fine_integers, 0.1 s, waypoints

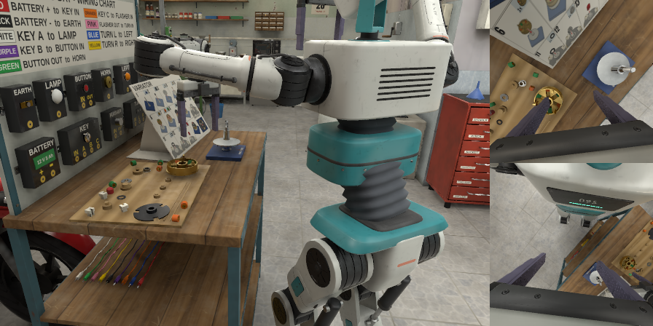R 305 -22 1222, 0 0 -100, 0 100 0, 128. L 450 326 950, 1 -1 -100, 22 -98 1, 110. Base. Camera -633 664 1264, 85 -40 -36, -42 -91 1
30477,-2164,122204,-14,-31414,-59,12800,45042,32644,94986,31173,3397,113,10983,0,0,0

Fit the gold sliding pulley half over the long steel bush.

30465,-2150,122204,-12,-31424,-36,12800,41730,37829,92567,31172,3484,10,10983,-27,9,-3
